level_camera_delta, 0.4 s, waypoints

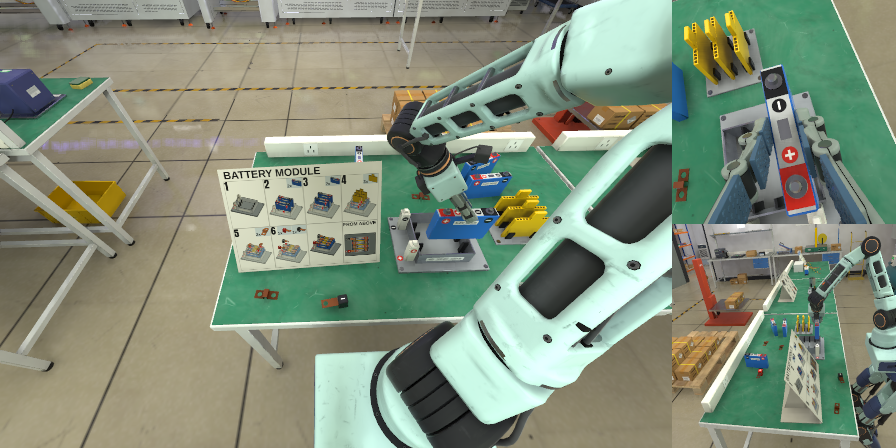R 312 460 408, 65 76 1, 2 0 -100, 26. Base. Camera 1486, 0 78 62, 100 0 0

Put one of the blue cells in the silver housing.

R496558498500499499490 B500500500
